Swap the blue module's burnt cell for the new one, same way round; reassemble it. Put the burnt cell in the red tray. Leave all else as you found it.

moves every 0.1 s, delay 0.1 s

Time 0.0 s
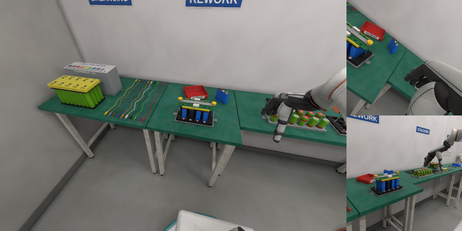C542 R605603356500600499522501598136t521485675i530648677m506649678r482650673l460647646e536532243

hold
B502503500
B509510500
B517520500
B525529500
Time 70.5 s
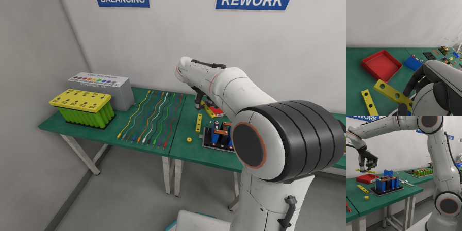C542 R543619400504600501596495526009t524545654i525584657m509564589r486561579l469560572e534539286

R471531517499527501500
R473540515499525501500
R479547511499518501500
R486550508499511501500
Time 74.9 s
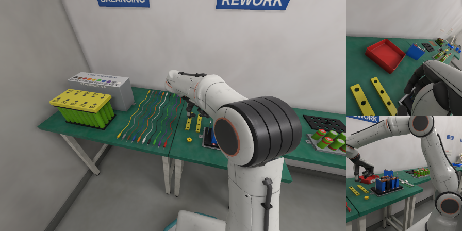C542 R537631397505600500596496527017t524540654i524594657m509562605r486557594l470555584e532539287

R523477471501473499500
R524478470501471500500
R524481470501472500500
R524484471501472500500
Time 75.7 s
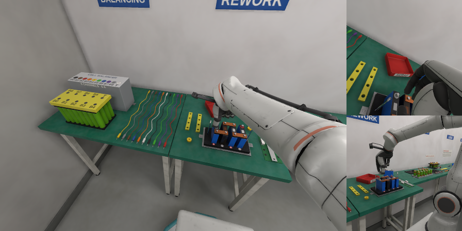C542 R555617374503600505545494589017t524539655i524594656m509562605r486557594l470555585e543533237

R513512485500486500500
R512520487500489500500
R507522493500494500500
R503518497
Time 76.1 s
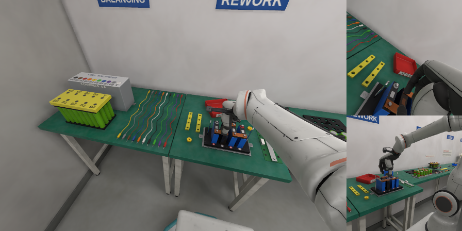C542 R561622367502600506524494597017t524539655i524594656m509562605r486557594l470555585e540534231

R500510499
hold
hold
hold
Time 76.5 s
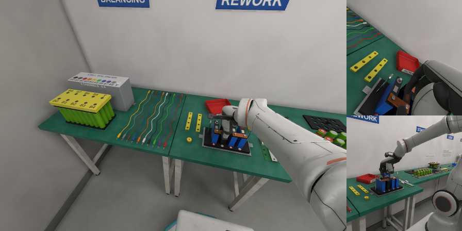C542 R561627366502600506523494597017t524539655i524594656m509562605r486557594l470555584e540534232

hold
R501500500
R500500501
hold
hold
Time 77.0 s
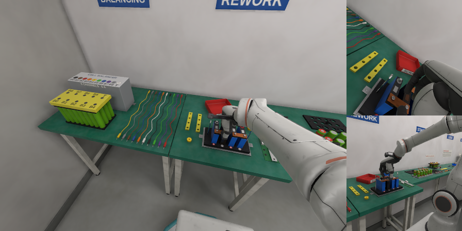C542 R561627367502600506523494597017t524539655i524594656m509562605r486557594l470555585e540534232

R501500499
R501502499
R501504500
R500505500
R500505500
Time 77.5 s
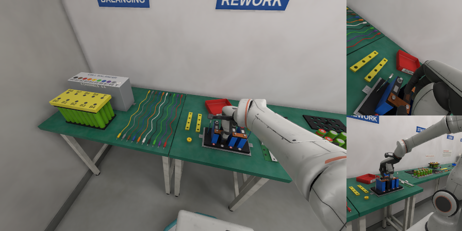C542 R561628367502600506523494597017t524539655i524594656m509562605r486557594l470555585e540533233

R500505500
R501506500
R501506499
R500505499
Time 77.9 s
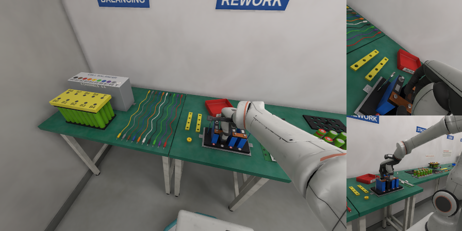C542 R561630367502600506523494597017t524539655i524594656m509562605r486557594l470555584e540533234

R500504500
R500504500
R501503500
hold
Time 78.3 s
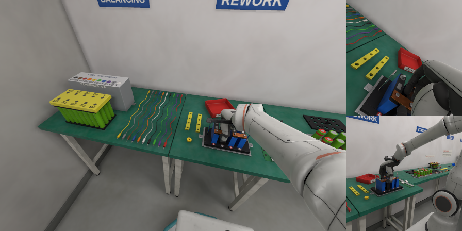C542 R561632367502600506523494597017t524539655i524594656m509562605r486557594l470555584e540533234

hold
R500500499t500503500i500498501
Rt500505500i500496501
Ri500495500
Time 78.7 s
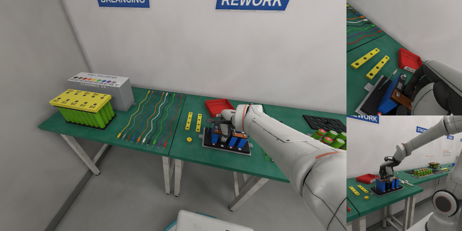C542 R561633367502600506523494597015t524541655i524593657m509562605r486557594l470555584e540533235

Rt500503500i501494500
Rt500502500i501494500
Rt500502500i501495500
Rt500503500i501494500
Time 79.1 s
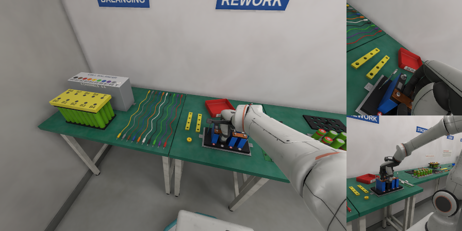C542 R561633367502600506523494597008t524544655i525586657m509562605r486557594l470555585e540533234

Rt500500499i500498499r500500499
Rt500503498i500496497m500500496r500501496l500501497
Rt501506497i501494496m500499495r500500496l501500496
Rt501504498i501496498m500500495r500500496l501501496
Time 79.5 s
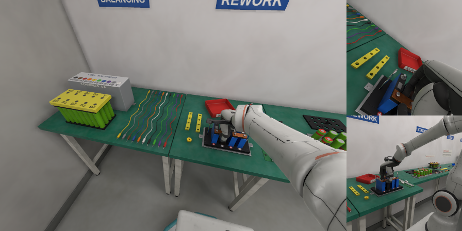C542 R561633367502600506523494597007t524545655i525584656m509562603r486557592l470556583e540533234

Rt500502499i500499499m500500495r500500496l501501496
Rm500500495r500500496
Rm500500496r500501496l500501497
Rt500504499i501496499m500501496r500501496l500501497
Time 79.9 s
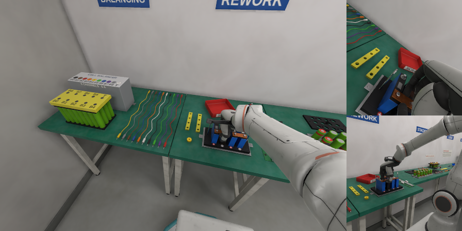C542 R561633367502600506523494597007t525545654i525585656m509561596r486557587l470557578e540533234

hold
R501496500m500501498r499502498
R501492500
R500487500
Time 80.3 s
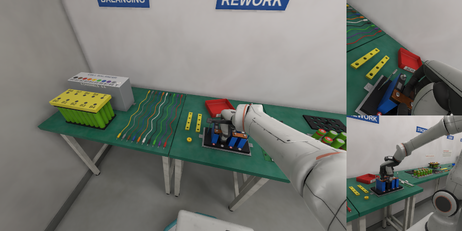C542 R562632367502600506523494597007t524545654i526584657m509563593r486559583l470558575e540533234

R500483501
R498477505
R494473512
R488474525r500501499
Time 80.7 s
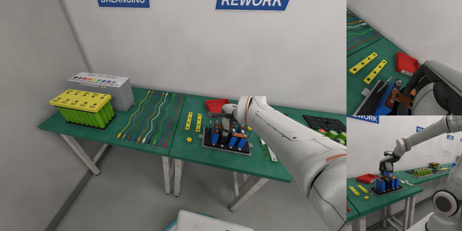C542 R561623369502600506523493597007t524545654i526584657m509563593r486559583l470558575e540533233

R482481537500501500500i501495498m500500498r500501498l500501499
R479490545t501505498m500501498r500501497l500501498
R477499548t501506498i501494498m500501497l500501498
R478507547t501507497i500494497r500501498
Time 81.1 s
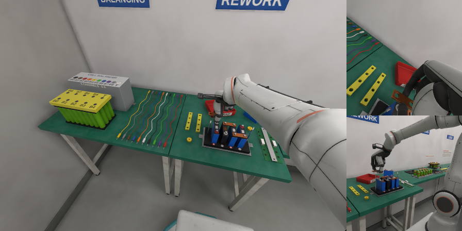C542 R553617385503600505524494597007t524545654i526584657m509563591r486560581l469559574e543532244

R479513545501501500500i501493497
R480519543l500500499
R480525541t501507498
R482532537
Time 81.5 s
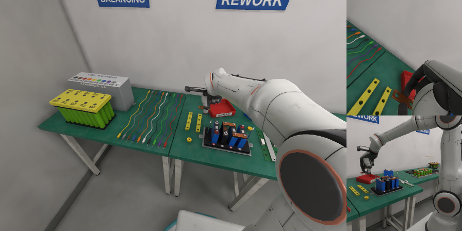C542 R544624405503600504525495597007t525545654i526584657m509564589r486561580l469559572e543532266

R485537532
R488543525502501501500
R492544518
R496539510
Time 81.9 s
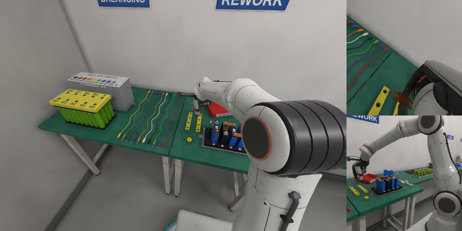C542 R537641418503600504526495596007t525545654i526584657m509564589r486561580l468559572e540537284

R499531503
R500522499
R501515498
R501507499
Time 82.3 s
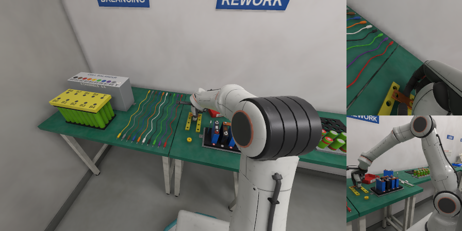C542 R536654420503600506526494596007t525545654i526584657m509564589r486561580l468559572e539541292

R501501499t501505498i500495498m500500499
R501498499t501504498i500496498
Rt501503499i500497499m500500501l501500501
Rm500500502r500500501
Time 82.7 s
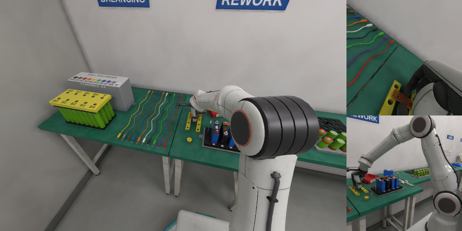C542 R536655420503600506526493596007t525545654i525584657m509564589r486561580l468559572e539541293

Rt500503499m500499503r500499502l501499502
hold
R501498498
hold
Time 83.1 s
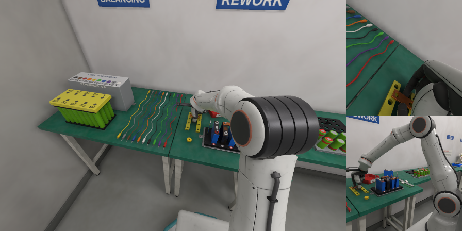C542 R536655420503600506526493596007t525545654i525584657m509563592r486560582l469558574e539541293

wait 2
Rt500502499
R501499499t500501500i500499500
Rt500499500i500501500
Rt500499500
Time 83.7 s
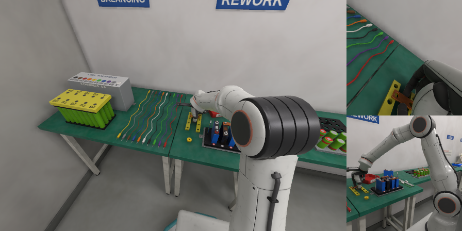C542 R537655420503600506526493596008t525544655i525584658m509563592r486560582l469558574e539541293

Rt500498500i500502500
Rt500498500i500503500
Rt500495500i499507500m500500502r500499502l500499502
Ri499507499m500499507r500500505l500500504
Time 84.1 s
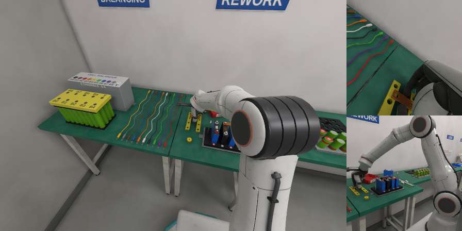C542 R537655420503600506526493596012t525542655i525587657m509563592r486560582l469558574e539541293

Rt499498500m500500509r500499505l500499505
Rm500500508r499500505l501500504
Rt500501500m500500506
Rr500500503l501500502
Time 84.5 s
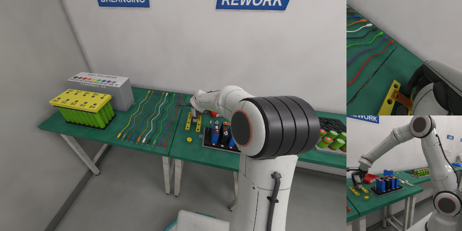C542 R537655420503600506526493596018t524539655i524594657m509562602r486559588l469557580e539541293

Rm500500503r500500503l500500502
Rl500500502
Rr500499502l500499502
hold
Rr500499502l501499501
R500497499r500499502l501499501
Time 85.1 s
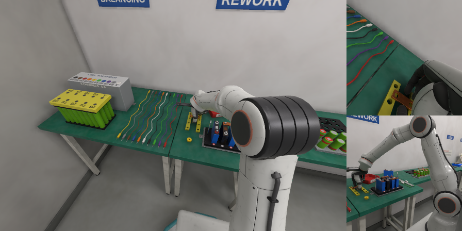C542 R537655420503600506526493596017t524539655i524594657m509562605r486558592l469556583e539541293

R500488499
R502476497
R509465491
R516460484499500500500
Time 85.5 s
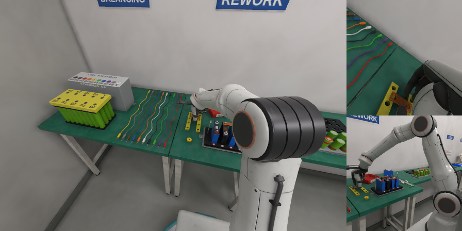C542 R537650420503600506526493596017t524539655i524594657m509562605r486557594l469555584e540540290

R524462477498500500500
R529468471497500501500
R533474467497500501500
R535476466497500501500
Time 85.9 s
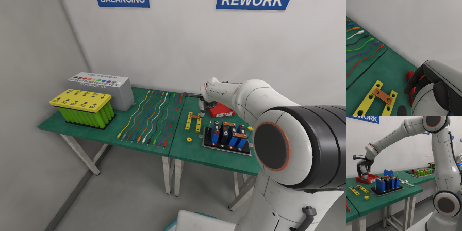C542 R546635411502600505526495596017t524539655i524594657m509562605r486557594l469555584e543535277

R535480465497501500500
R536483464496501500500
R537487463
R537491464497500501500
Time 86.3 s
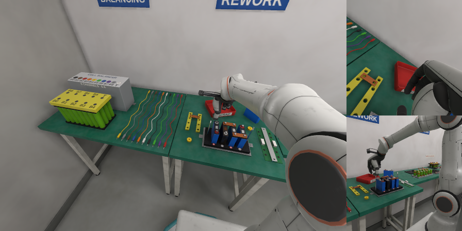C542 R561626396501600501527498596017t524539655i524594657m509562605r486557594l469555584e544532263

R533496468496500501500
R526502475
R516508484
R508512492
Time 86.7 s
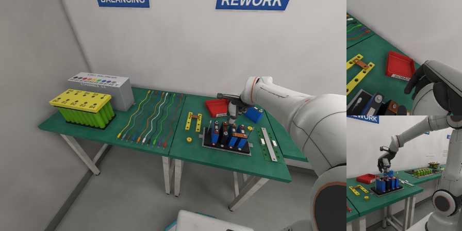C542 R574623382500600498526502597017t524539655i524594657m509562605r486557594l469555584e544531254

R503508497499501499500
R501503498
hold
hold
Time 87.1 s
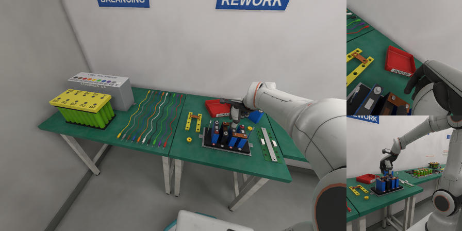C542 R576627380500600498527502596017t524539655i524594657m509562605r486557594l469555584e544531253

hold
hold
R500500500
R499500500
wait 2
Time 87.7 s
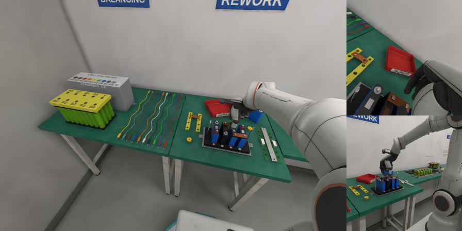C542 R576627380500600497527502596017t524539655i524594657m509562605r486557594l469555584e544531253

hold
R501500500
R501503500
R500505499
R500506499499499501500
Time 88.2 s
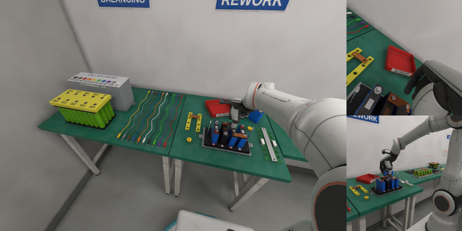C542 R576628380501600497527502596017t524539655i524594657m509562605r486557594l469555584e544531254

R500505499
R501505499500500500500
R500505499
R500505500
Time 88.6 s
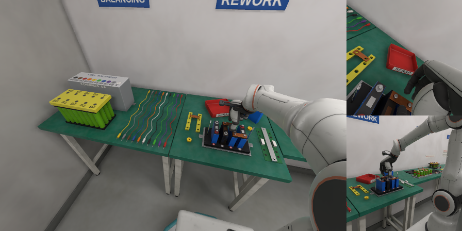C542 R576630380500600497526503596017t524539655i524594657m509562605r486557594l469555584e544531255

R500505500
R500504499
R500503499
hold
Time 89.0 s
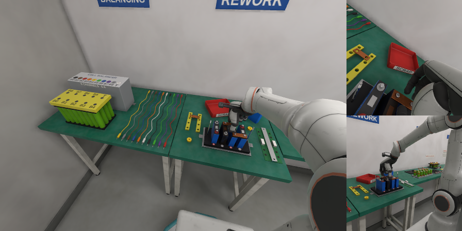C542 R576633380500600497526503596017t524539655i524594657m509562605r486557594l469555584e544531256

hold
hold
Rt500505500i501495500
hold
Ri501495500
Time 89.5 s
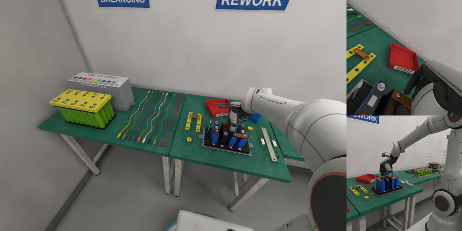C542 R576633380500600497526503596013t524542655i525591657m509562605r486557594l469555584e544531256

Rt500502500i500495500
Rt500497500i500495500
Ri500495500
Ri501495500
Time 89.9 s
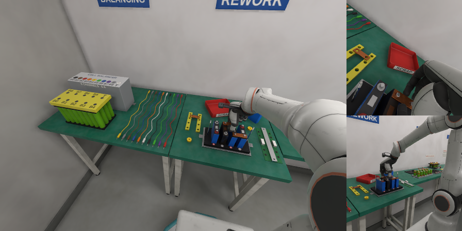C542 R576633380500600497526503596010t524543655i525585657m509562605r486557594l469555584e544531256

Ri501495500
Rt500503500i500499500
Rt500506499i500497498m500500499r500500499
Rt501508498i501495497m500499495r500500496l501501497
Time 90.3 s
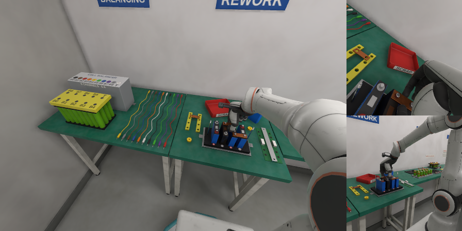C542 R576633380500600497526503596009t524542655i526583657m509562605r486557594l469555584e544531256

Rt501509497i502493496l501501496
Ri501493496m500500495r500500496
Rt501508497i501492496m500500495r500500496l501501496
Rr500500496
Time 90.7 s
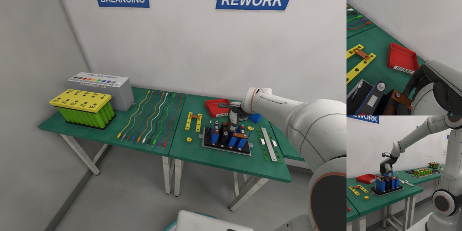C542 R576633380500600497526503596006t524544655i526582656m509562599r486557589l470556580e544531256

Rm500500496r500501496l501501497
Ri501492497m500500496r500501496l500501497
R500498499
R500494499m500500496r500501496l500501497
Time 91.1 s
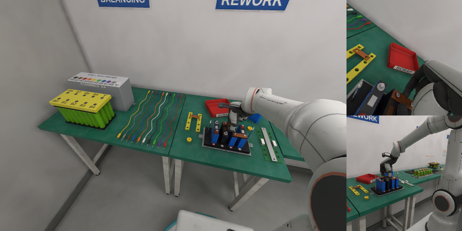C542 R576633380500600497526503596006t525544654i525582657m509562594r486558584l470558576e544531256

R500489499
R501485500m500501497r499501497l500501498
R496483502
R487482505m500502499r499502498l500501499
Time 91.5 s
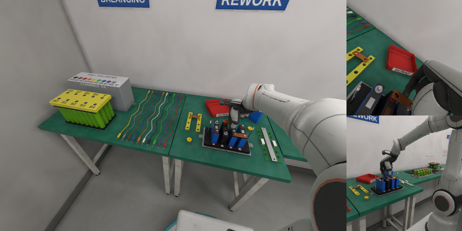C542 R576628381500600497527503596007t525544654i525582657m509562590r486559581l469559573e544531254

R475482510
R464482515
R456486518
R452493519500499500500
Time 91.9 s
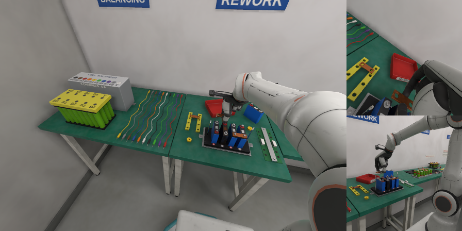C542 R564620386500600497527503596007t525544654i525582657m509564589r485560579l469560572e544531254

R451502520
R453512519500499501500
R458524517
R465535514
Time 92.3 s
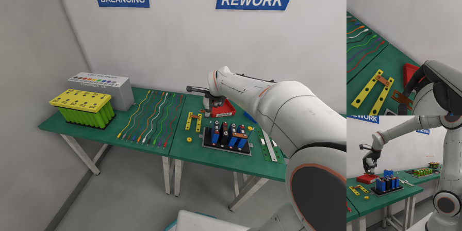C542 R543623395501600496526504597007t525544654i525582657m509564589r485560579l469560572e543532262

R474543511
R484548507
R491547503
R496541500
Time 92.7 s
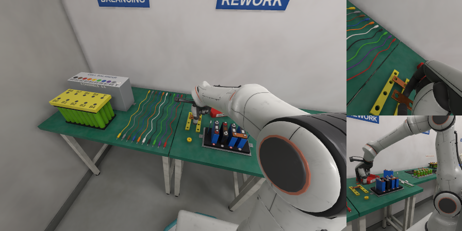C542 R532642399501600496526504597007t525544654i525582657m509564589r485560579l469560572e541534273

R500530499
R502520498
R502511498
R501504499
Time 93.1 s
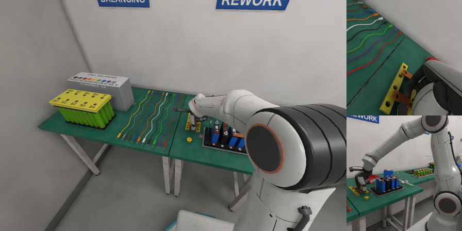C542 R532655399500600496526504597007t525544654i525582657m509564589r485560579l469560572e540536279

hold
R501499499
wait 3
R501499499
hold
hold
R501499499t500504499i501496498
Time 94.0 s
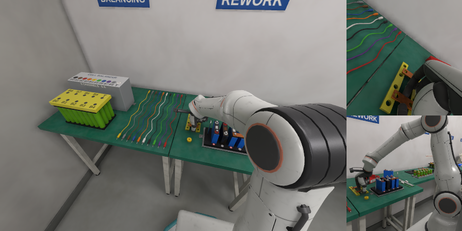C542 R532655399500600497526503597007t525544654i525582657m509564589r485560579l469560572e540536280

Rt501500500i500499500
Rt500499500i500501500
Rt500499500i500502500
Rt500498500i500502500
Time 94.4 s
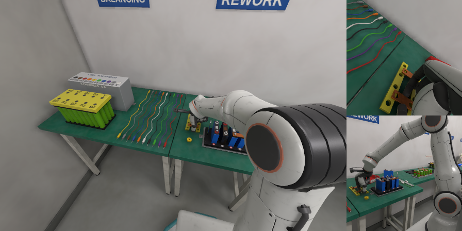C542 R532655399500600497526503597009t525543655i525583658m509564589r485560579l469560572e540536280

Rt500497500i500503500
Rt499493499i498510499m500499506r500500504l501497503
Rt499496500i499509499m500499508r500498505l500498504
Rt499499500i499505499m500500508r501496506l501497508
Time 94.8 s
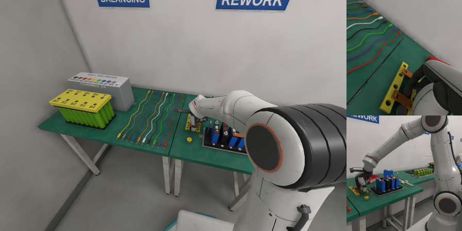C542 R532655399500600497526503597015t524539655i525588657m509563591r485560580l469559573e540536280

Rt500503500m499500508r500498508l501499505
Rm499499507r500500506
Rm500499506r500501505l501500502
Rm500500503r500500503l500500502
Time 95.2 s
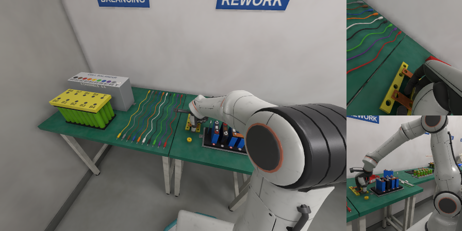C542 R532655399500600497526503597017t524539654i524594656m509562602r486557590l469556580e540536280

Rr500500503l500500502
Rl500500502
R501494499r500500501
R501483499l501499502
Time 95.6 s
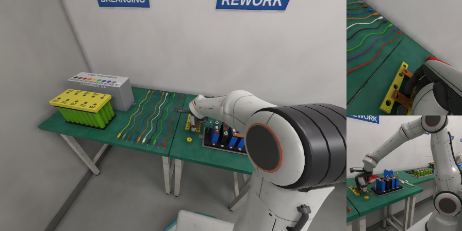C542 R532655399500600497526503597017t524540654i524594656m509562605r486557594l469556583e540536280

R502470498
R504460496
R509454493
R515453489
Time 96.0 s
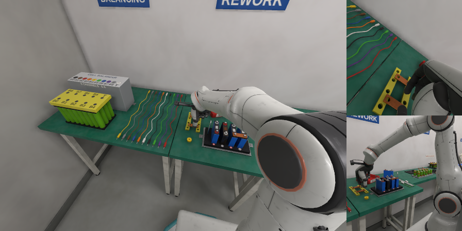C542 R533641398500600497526503597017t524540654i524594656m509562605r486557594l470555585e541534274

R521456485500499500500
R527460481
R532467477500499500500
R536474475
